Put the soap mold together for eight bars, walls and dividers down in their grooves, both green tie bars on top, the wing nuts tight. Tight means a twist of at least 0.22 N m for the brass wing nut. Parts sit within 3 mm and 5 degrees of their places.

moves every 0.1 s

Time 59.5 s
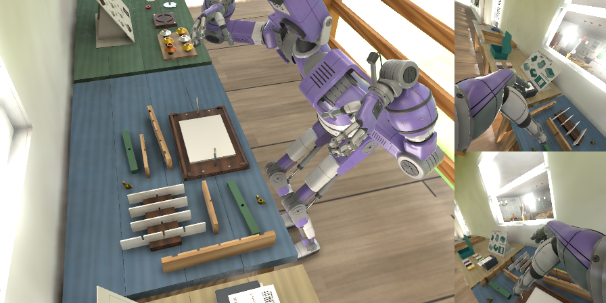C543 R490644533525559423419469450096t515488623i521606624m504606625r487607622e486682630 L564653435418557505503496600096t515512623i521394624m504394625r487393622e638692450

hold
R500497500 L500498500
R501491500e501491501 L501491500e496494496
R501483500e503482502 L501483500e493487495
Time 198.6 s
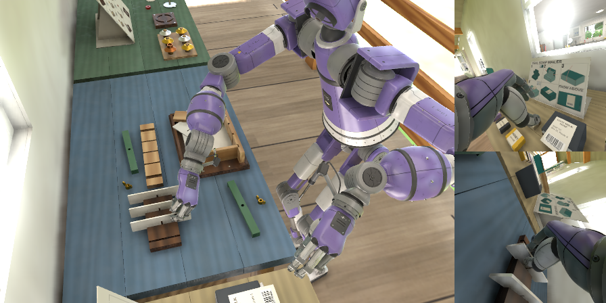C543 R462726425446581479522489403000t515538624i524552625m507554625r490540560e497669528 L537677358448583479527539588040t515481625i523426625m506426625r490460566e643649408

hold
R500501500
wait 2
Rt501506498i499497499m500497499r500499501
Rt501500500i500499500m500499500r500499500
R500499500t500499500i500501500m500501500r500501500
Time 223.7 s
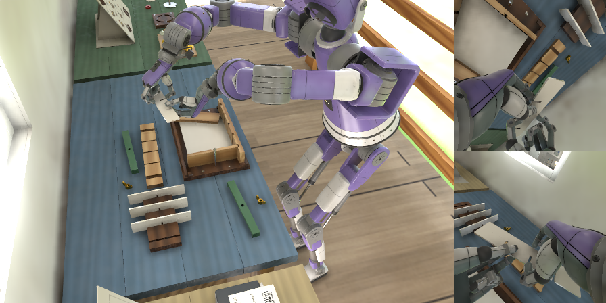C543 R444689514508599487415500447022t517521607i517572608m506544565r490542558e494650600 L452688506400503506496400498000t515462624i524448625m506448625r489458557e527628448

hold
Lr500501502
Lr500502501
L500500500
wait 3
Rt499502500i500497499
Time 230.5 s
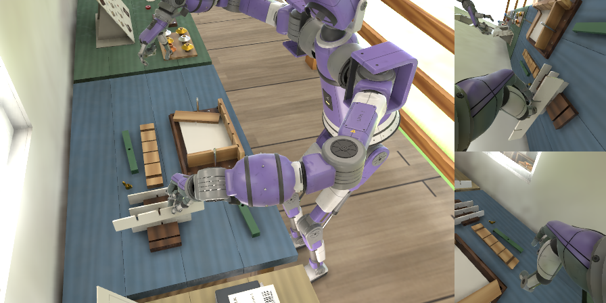C543 R438670547508599487415500447041t515509617i515585618m506544574r490540566e506643616 L465703412450585486525499403000t515462624i524448625m506448625r489461560e564651403

L501537499
L501534499
L500531500
L500527501
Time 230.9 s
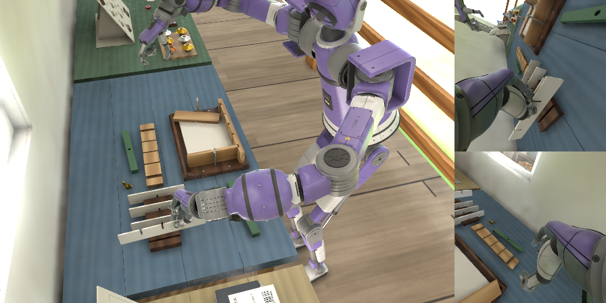C543 R438670547508599487415500447041t515509617i515585618m506544574r490540566e506643616 L465718412449585487525500403000t515462624i524448625m506448625r489461560e563658405

L500516501
L500506500
hold
hold
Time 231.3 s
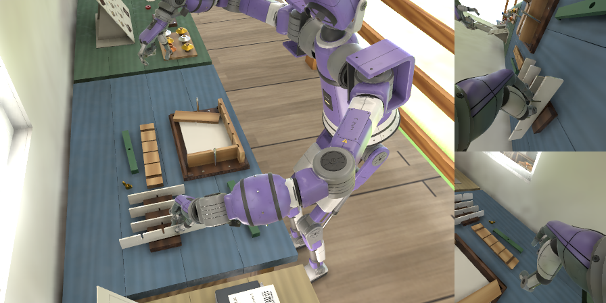C543 R438670547508599487415500447041t515509617i515585618m506544574r490540566e506643616 L465722412449585486525500403000t515462624i524448625m506448625r489461560e562661406

L500501500
L500501499500501501500
L500502499
L500502499501502501500
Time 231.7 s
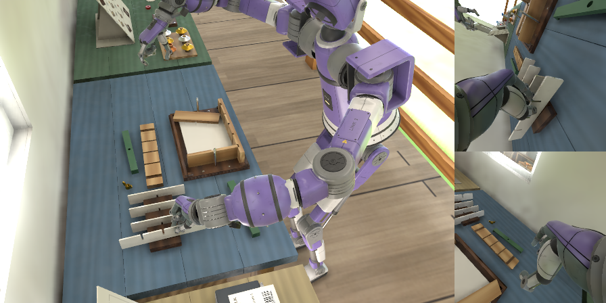C543 R438670547508599487415500447041t515509617i515585618m506544574r490540566e506643616 L465723412448585487525500403000t515462624i524448625m506448625r489461560e562661406

L500501500
hold
hold
L500500500499500501500
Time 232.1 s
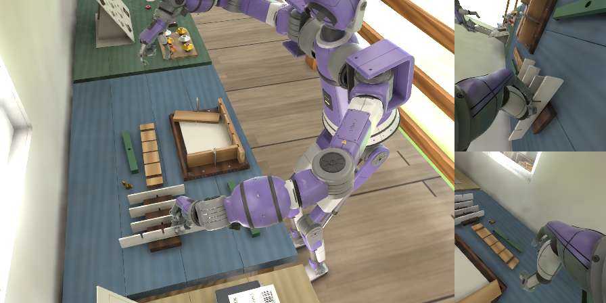C543 R438670547508599487415500447041t515509617i515585618m506544574r490540566e506643616 L465723412448584488523501403000t515462624i524448625m506448625r489461560e562662406

hold
hold
hold
L500500501500501501500
hold
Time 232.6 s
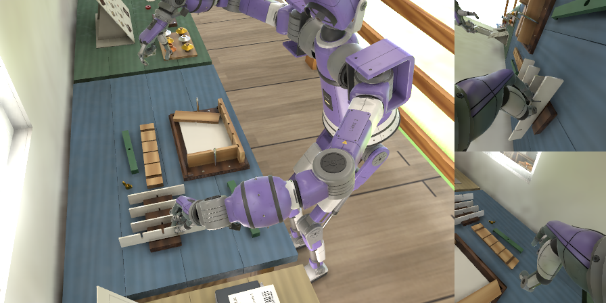C543 R438670547508599487415500447041t515509617i515585618m506544574r490540566e506643616 L465723412446584488522500403000t515462624i524448625m506448625r489461560e563662406

L501501500
hold
L500500500
hold
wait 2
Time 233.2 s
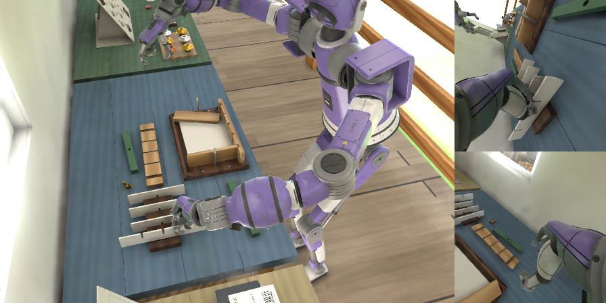C543 R438670547508599487415500447041t515509617i515585618m506544574r490540566e506643616 L465723412446583488522500403000t515462624i524448625m506448625r489461560e563662406

L500502500
L500504500
L500505500
L500505500
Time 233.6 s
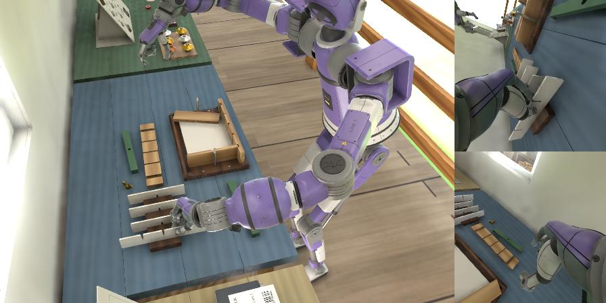C543 R438670547508599487415500447041t515509617i515585618m506544574r490540566e506643616 L465725412446583488522501403000t515462624i524448625m506448625r489461560e562663406

hold
hold
hold
L500503500
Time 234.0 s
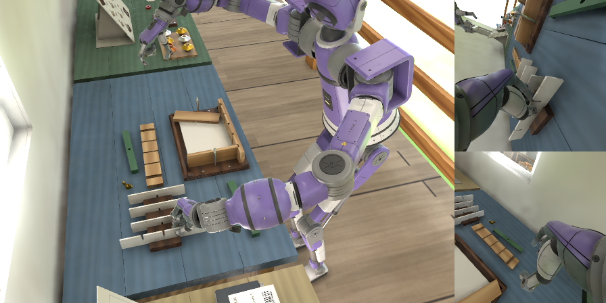C543 R438670547508599487415500447041t515509617i515585618m506544574r490540566e506643616 L465725412446583488522501403000t515462624i524448625m506448625r489461560e562664407

L500505500
L500504500
L500501500
hold
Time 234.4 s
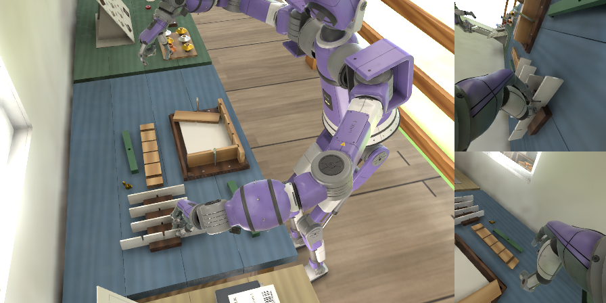C543 R438670547508599487415500447041t515509617i515585618m506544574r490540566e506643616 L465727412446583488522501403000t515462624i524448625m506448625r489461560e562664407

hold
Lt501492498i499503499m500504498r500501501
L500500500t501500500i500501500m500501500r500501500
Lt500501500i500499500m500499500r500499500
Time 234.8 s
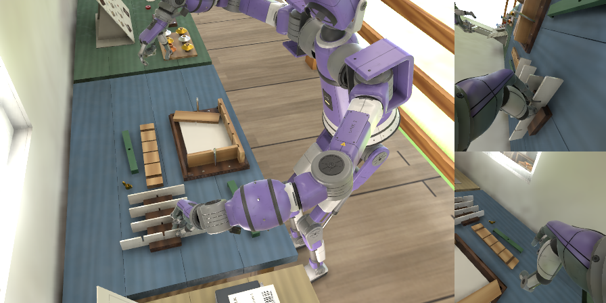C543 R438670547508599487415500447041t515509617i515585618m506544574r490540566e506643616 L465727412446583488522501403001t516463624i524447625m506447626r490461560e562664407

L500500500t500501500i500498500m500498500r500499499
Lt500501500i500497500m500497500
Lt500502500i500497500m500497500
Lt500509500i500491500m500490500r500500503
